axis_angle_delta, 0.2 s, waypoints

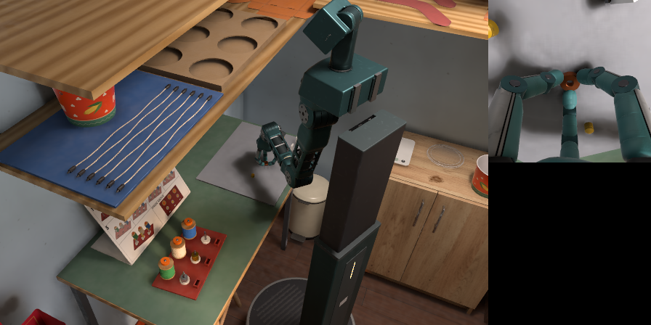R 453 -155 903, 0 0 -100, -81 58 0, 20, tips 0 -18 152, 17 10 152, -16 9 152. Base. Camera -610 916 2223, 56 -50 -66, -66 -75 1

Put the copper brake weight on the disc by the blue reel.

position: -0.7 2.0 1.8; rotation: -0.02 -0.02 1.00 0.8; gripper: 0.5; thumb: 0.0 0.6 -0.3; index: -0.9 -0.5 -0.4; middle: 0.8 -0.5 -0.4
base: 0.0 0.0 0.0
